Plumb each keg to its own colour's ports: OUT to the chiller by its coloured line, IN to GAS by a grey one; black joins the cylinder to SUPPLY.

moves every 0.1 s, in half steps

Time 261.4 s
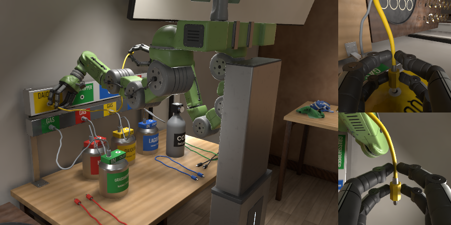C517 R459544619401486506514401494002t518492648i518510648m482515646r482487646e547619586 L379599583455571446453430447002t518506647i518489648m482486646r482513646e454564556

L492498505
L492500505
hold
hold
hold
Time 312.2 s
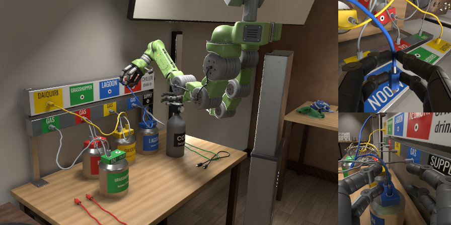C517 R503619711418499443443492582034t518475647i518525646m482525646r482475646e586625676 L448586649440569460462431439003t518507648i518489647m482486646r482513646e522578614

R596440516528516508500 L508526529485492483500
R607450503536522506500 L505518522486494484500
R608456497539526506500 L499516513488494485500
R609458495540530504500 L482524498492496490500
R609458495540534499500 L469534485
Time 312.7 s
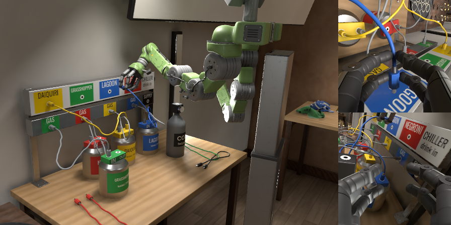C517 R528608713407510463462465586034t518475647i518525646m482525646r482475646e597627663 L447591654451570449457429445003t518507648i518489647m482486646r482513646e517568622

R607460494539536494500 L467536477
R603460494539538491500 L473532476501502498500
R592462492532538490500 L481524481
R577468490527534491500 L489514488
R553478491519524493500
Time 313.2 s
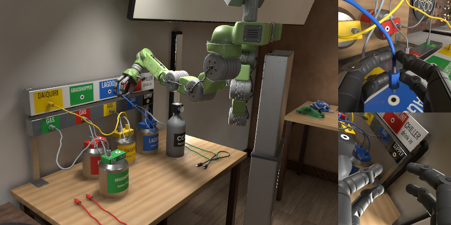C517 R554599713403523502488440579034t518475647i518525646m482525646r482475646e599626649 L440599649451571449456430445002t518507648i518489647m482486646r482513646e514575620

R532486494511514493500
R514492497505506496500
R504496498
hold
hold
hold
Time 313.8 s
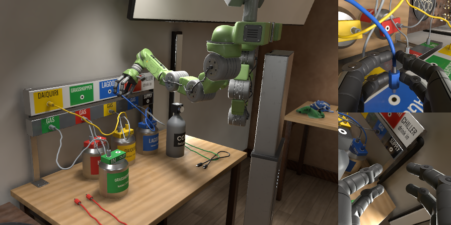C517 R558597713404526510491436577034t518475647i518525646m482525646r482475646e598626647 L440599650451571449456429445002t518508648i518489647m482486646r482513646e514575620

L494496501496494495500t500476487i500532482m500528486r500473486
L487496506492490490500t500466476i500545466m500542472r500459471
L485494509494492491500t500460469i500552455m500548462r500452461
L487498509m500548462
L490496505i500552455r500452461
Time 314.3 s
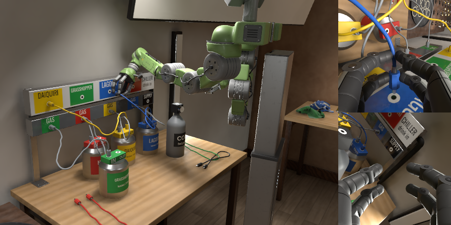C517 R558597713404526510491436577034t518475647i518525646m482525646r482475646e598626647 L438599651458571443455429446002t518507647i518489647m482487645r482513646e509566625

L491498504m500548462
L492498502
L493498503
L492498505
L492498505
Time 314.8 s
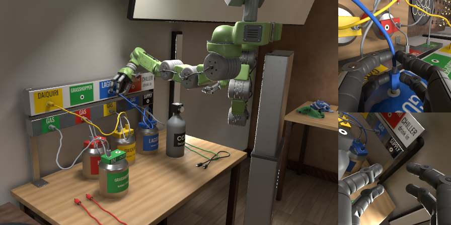C517 R558597713404526510491436576034t518475647i518525646m482525646r482475646e598626647 L435599653458571443455429445002t518507647i518489647m482487645r482513645e507562627

hold
hold
hold
hold
L493496500
